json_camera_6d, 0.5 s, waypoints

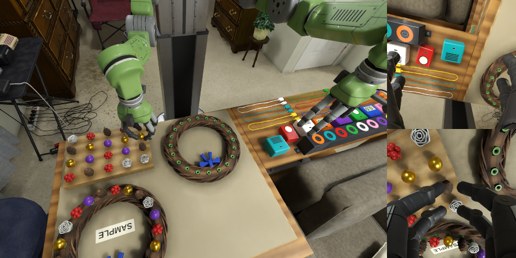R -172 12 582, -6 58 81, 99 11 0, 14, tips 18 -15 147, 18 15 146, -18 15 147, -18 -15 147. L 383 -30 510, -6 58 81, -88 36 -32, 126, tips 18 74 147, 18 -74 147, -18 -74 147, -18 74 147. Base. Camera 627, 6 -59 -81
{"right": {"position": [-0.172, 0.012, 0.582], "rotation": [0.088, -0.804, 0.587, 0.994, 0.105, -0.005], "gripper": 0.014, "thumb": [0.018, -0.015, 0.147], "index": [0.018, 0.015, 0.146], "middle": [-0.018, 0.015, 0.147], "ring": [-0.018, -0.015, 0.147]}, "left": {"position": [0.383, -0.030, 0.510], "rotation": [0.474, 0.730, -0.492, -0.878, 0.356, -0.319], "gripper": 0.126, "thumb": [0.018, 0.074, 0.147], "index": [0.018, -0.074, 0.147], "middle": [-0.018, -0.074, 0.147], "ring": [-0.018, 0.074, 0.147]}, "base": [0.000, 0.000, 0.000]}

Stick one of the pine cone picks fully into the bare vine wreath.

{"right": {"position": [-0.185, 0.034, 0.596], "rotation": [0.171, -0.788, 0.592, 0.983, 0.174, -0.052], "gripper": 0.015, "thumb": [0.018, -0.015, 0.147], "index": [0.018, 0.015, 0.146], "middle": [-0.018, 0.016, 0.147], "ring": [-0.018, -0.016, 0.147]}, "left": {"position": [0.383, -0.031, 0.510], "rotation": [0.474, 0.730, -0.492, -0.878, 0.356, -0.319], "gripper": 0.126, "thumb": [0.018, 0.074, 0.147], "index": [0.018, -0.074, 0.147], "middle": [-0.018, -0.074, 0.147], "ring": [-0.018, 0.074, 0.147]}, "base": [0.000, 0.000, 0.000]}
